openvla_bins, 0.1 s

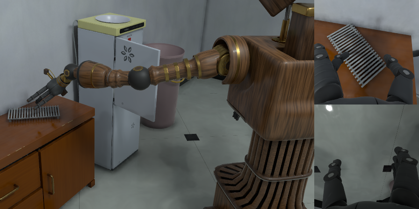R 563 72 2347, -7 90 42, -96 5 -27, 126, tips 0 -75 145, 23 74 147, 0 74 147, -23 74 147. L -539 -33 1793, -68 49 54, 41 -36 84, 86, tips 0 53 145, 23 -99 132, 0 -51 147, -23 -99 132. Camera 1349, 7 -90 -42

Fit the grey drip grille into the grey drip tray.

128 130 129 128 128 128 255 128 128 128 128 128 128 128 128 128 128 128 128 128 130 129 128 128 128 176 128 128 128 128 128 128 128 128 128 128 128 128
